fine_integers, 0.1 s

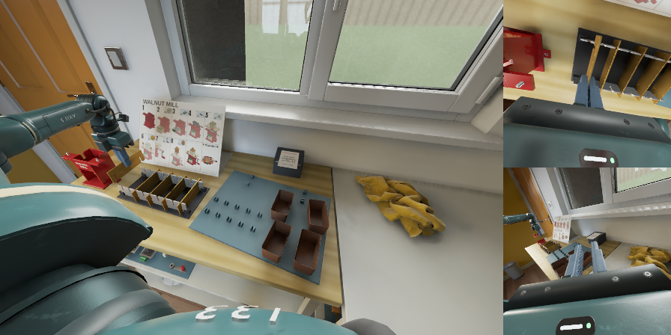R 428 -239 1062, 49 87 0, 87 -49 0, 16. L 318 701 925, 1 0 -100, 22 -98 0, 1. Base. Head 31 39. Camera 103 44 1325, 67 40 -63, 51 -86 0
42787,-23856,106167,-15743,-9155,-15780,1641,31827,70101,92477,31196,3479,232,148,0,0,0,5410,6800

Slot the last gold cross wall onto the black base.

42812,-23875,106134,-15742,-9153,-15780,1641,31846,71036,90577,31262,3492,213,45,-2,-1,0,5388,6800
